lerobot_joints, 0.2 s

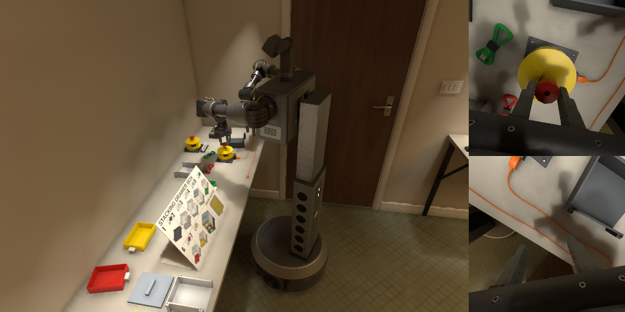R joints 92 26 -120 122 -63 -13 113, 405 -196 143, 0 0 -100, 93 -36 0, 60. L joints 83 -5 -108 73 -71 -2 104, 507 -13 120, 0 0 -100, -91 -41 0, 34. Torso joints 852. Base. Camera -529 1244 1068, 51 -67 -54, -82 -56 -8
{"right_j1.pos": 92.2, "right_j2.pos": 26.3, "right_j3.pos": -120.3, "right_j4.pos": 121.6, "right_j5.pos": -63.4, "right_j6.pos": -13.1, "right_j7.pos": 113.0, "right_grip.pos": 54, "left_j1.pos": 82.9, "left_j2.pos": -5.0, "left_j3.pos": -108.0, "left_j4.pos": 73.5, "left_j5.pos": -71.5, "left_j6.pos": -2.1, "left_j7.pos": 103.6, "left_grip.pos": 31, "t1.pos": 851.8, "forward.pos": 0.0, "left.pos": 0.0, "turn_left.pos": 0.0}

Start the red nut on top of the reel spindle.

{"right_j1.pos": 92.2, "right_j2.pos": 26.3, "right_j3.pos": -120.3, "right_j4.pos": 121.6, "right_j5.pos": -63.4, "right_j6.pos": -13.1, "right_j7.pos": 113.0, "right_grip.pos": 54, "left_j1.pos": 82.0, "left_j2.pos": -5.3, "left_j3.pos": -108.5, "left_j4.pos": 72.4, "left_j5.pos": -70.7, "left_j6.pos": -2.5, "left_j7.pos": 102.9, "left_grip.pos": 23, "t1.pos": 851.8, "forward.pos": 0.1, "left.pos": 0.0, "turn_left.pos": 0.0}
